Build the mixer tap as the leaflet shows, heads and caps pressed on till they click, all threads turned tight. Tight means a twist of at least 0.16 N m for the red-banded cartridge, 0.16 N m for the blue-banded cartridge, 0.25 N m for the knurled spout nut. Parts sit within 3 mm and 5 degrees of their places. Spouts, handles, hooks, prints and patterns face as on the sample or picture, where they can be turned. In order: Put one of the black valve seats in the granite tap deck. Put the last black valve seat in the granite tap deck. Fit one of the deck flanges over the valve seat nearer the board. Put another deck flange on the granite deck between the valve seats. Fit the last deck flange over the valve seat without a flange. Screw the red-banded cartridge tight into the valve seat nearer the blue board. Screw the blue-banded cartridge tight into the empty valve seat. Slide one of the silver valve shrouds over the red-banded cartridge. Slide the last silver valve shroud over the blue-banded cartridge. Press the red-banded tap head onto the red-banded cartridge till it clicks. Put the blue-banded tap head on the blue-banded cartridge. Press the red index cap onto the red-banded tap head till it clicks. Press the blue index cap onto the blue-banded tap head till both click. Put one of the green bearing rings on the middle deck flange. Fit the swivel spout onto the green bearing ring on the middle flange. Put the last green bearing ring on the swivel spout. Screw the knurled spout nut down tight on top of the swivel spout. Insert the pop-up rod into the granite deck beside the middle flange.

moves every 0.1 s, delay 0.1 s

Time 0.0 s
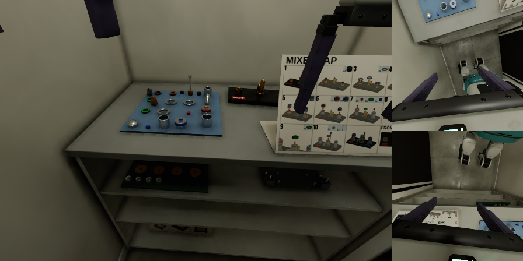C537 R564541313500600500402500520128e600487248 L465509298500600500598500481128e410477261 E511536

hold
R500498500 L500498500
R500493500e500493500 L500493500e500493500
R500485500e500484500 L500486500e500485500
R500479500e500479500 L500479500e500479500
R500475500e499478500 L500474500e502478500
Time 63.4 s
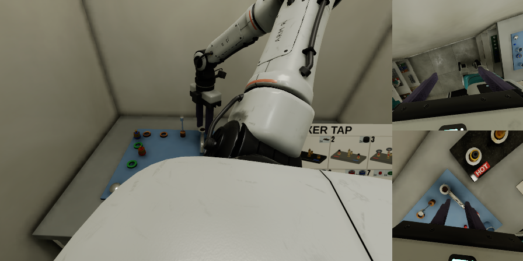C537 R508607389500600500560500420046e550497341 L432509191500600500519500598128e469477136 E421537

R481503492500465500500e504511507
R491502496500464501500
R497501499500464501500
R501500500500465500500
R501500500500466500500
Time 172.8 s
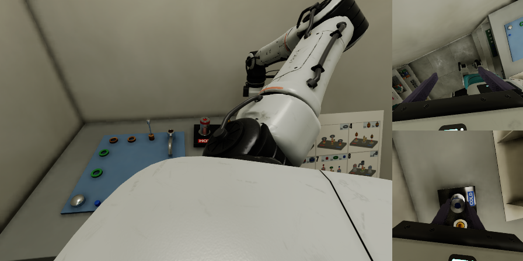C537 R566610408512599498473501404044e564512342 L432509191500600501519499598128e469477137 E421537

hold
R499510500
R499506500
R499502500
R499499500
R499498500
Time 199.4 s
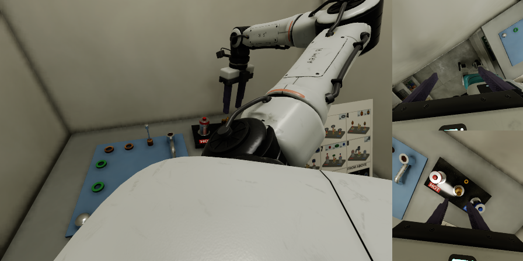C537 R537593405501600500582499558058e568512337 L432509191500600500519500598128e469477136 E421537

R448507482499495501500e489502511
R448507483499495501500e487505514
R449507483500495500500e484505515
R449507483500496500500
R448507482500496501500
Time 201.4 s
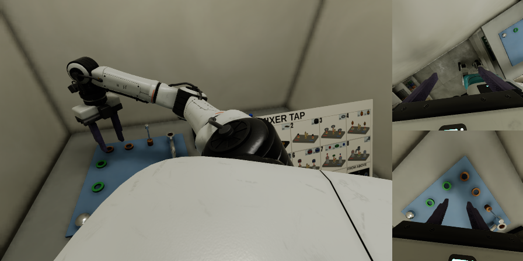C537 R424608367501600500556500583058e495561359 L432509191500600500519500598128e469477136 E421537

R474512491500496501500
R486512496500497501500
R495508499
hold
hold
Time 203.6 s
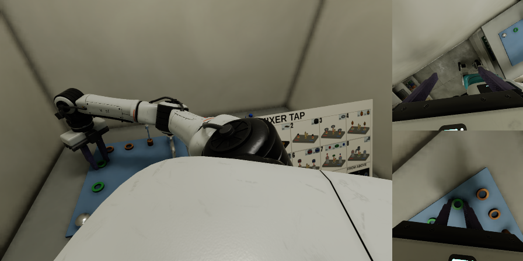C537 R412628363500600500550500586037e485568352 L432509191500600500519500598128e469477136 E421537

R500479500
R501464500
R505455499
R520459496
R537471493e535485518
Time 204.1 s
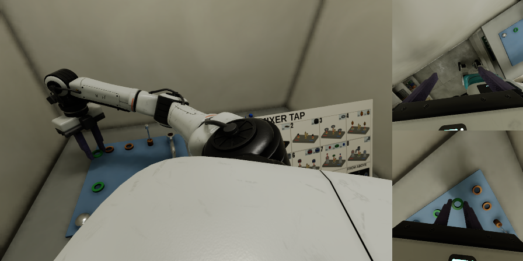C537 R413611363500600500550500586036e485563354 L432509191500600500519500598128e469477136 E421537

R549483491
R554490490
R556494491
R556494494
R556495499
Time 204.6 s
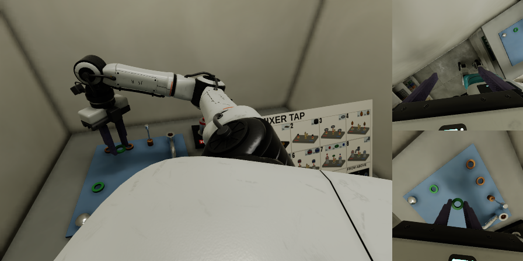C537 R440604358499600501550500587036e511554363 L432509191500600500519500598128e469477136 E421537

R556495503
R556495507
R555495511
R553495516
R552496521e542468473
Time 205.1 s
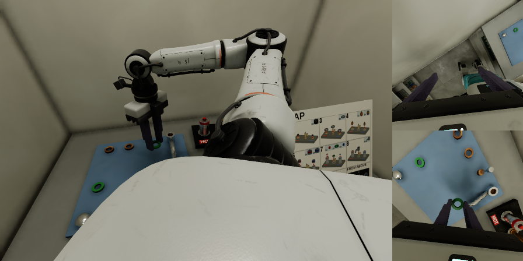C537 R470601362500600500550500586036e542527359 L432509191500600500519500598128e469477136 E421537

R550497525e536479474
R548497528e530485476
R546497532e525490479
R544498534
R544499535
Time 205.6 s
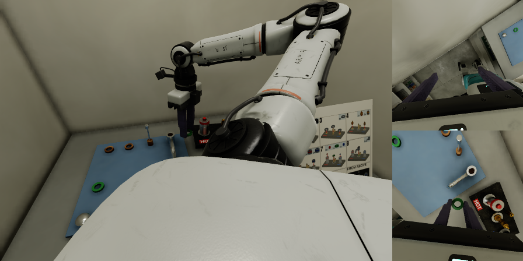C537 R497599377499600499550501586036e561515345 L432509191500600501519500598128e469477136 E421537

R543499536
R543498536
R543498535
R543498535
R542499535e503509502
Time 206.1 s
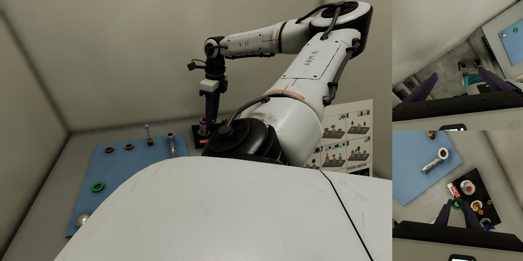C537 R521598396500600499550501586036e567515340 L432509191500600501519499598128e469477136 E421537

R538501532e501511504
R532503528
R521507519
R511510510
R504507504
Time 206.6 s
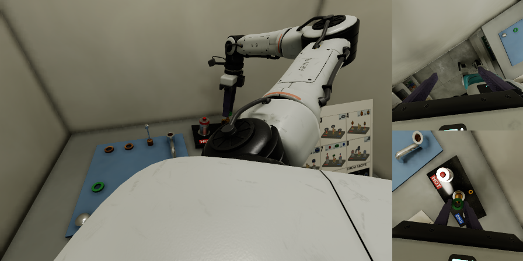C537 R537600410500600499550501586036e567520342 L432509191500600501519500598128e469477136 E421537

hold
hold
hold
R500500500
R500504500
R500510500
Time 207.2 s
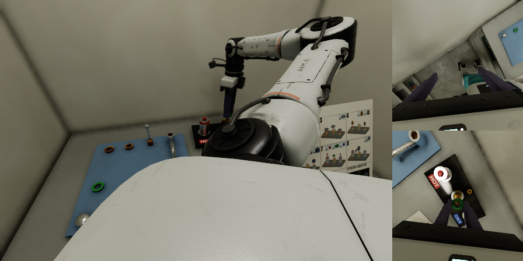C537 R538601410500600500550500586036e567520343 L432509191500600500519500598128e469477136 E421537

R499513500
R499513500
R500515500
R500518500
R500522500
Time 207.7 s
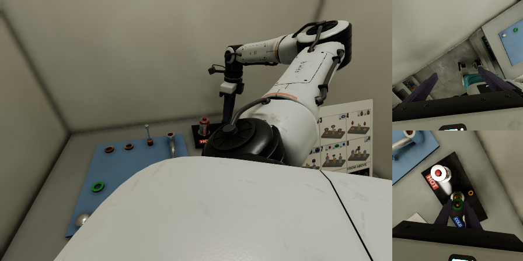C537 R538608410500600500550500586036e566522344 L432509191500600500519500598128e469477136 E421537

R500526500
R500524500
R500518500
R500510500
hold
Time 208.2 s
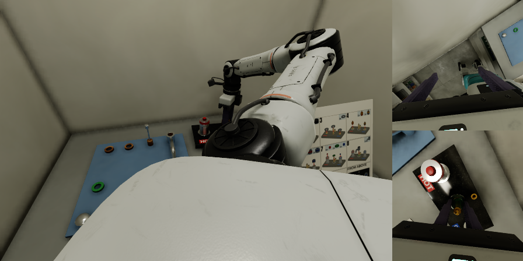C537 R538620410500600500550500586036e565526346 L432509191500600500519500598128e469477136 E421537

hold
hold
R500500500500500500520
hold
hold
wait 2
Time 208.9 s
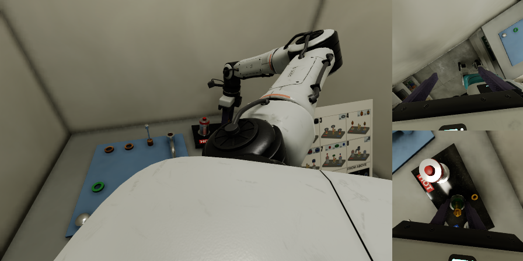C537 R538621410500600500550500586056e565526346 L432509191500600500519500598128e469477136 E421537

hold
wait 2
R500493500e504500496
R500483500
R500469500
R499458499
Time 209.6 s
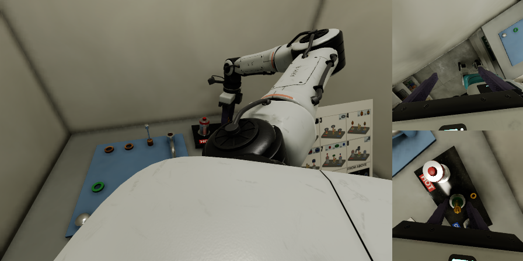C537 R538616410500600500550500586056e566525345 L432509191500600500519500598128e469477136 E421537

R492454498500503500500
R483459496500507500500
R468475493500512500500e493491502
R455491491500515500500e488496508
R449500490499515500500e484498511
